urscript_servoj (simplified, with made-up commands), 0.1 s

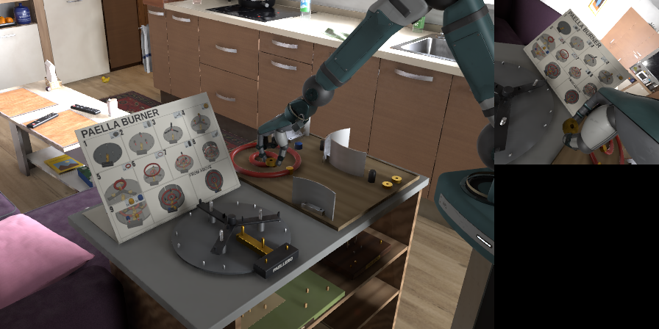R joints 46 24 118 1 0, 443 -369 163, -1 0 -100, 70 -71 -1, 14, tips 14 26 124, 15 65 125, 7 45 63. Torso joints 653. Base. Camera 778 742 751, -21 -86 -46, -97 23 1
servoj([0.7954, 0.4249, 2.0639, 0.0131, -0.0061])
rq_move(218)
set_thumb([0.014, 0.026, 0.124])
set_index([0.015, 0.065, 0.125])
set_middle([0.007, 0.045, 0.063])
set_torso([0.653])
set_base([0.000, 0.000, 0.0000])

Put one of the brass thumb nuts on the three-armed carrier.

servoj([0.7068, 0.5024, 1.9365, 0.0595, 0.0002])
rq_move(255)
set_thumb([0.016, 0.038, 0.121])
set_index([0.017, 0.053, 0.121])
set_base([0.000, 0.000, -0.0003])
